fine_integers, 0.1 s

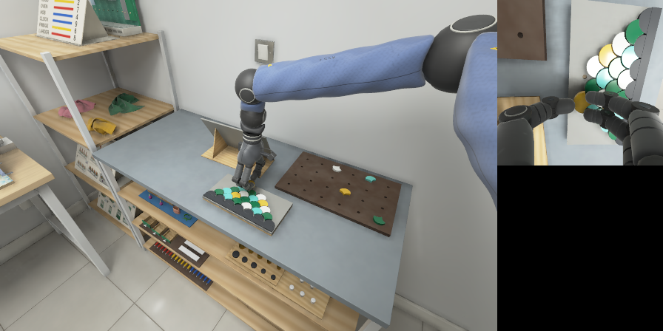R 770 86 48, -5 2 -100, -90 44 5, 14, tips 0 -20 159, 15 17 161, -15 17 160. Camera 143 9 630, 78 10 -62, 13 -99 0
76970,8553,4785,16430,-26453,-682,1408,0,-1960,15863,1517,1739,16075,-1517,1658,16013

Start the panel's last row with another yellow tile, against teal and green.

76938,8770,4667,16454,-26468,-714,0,0,-1518,15610,1517,1285,15831,-1517,1301,15819
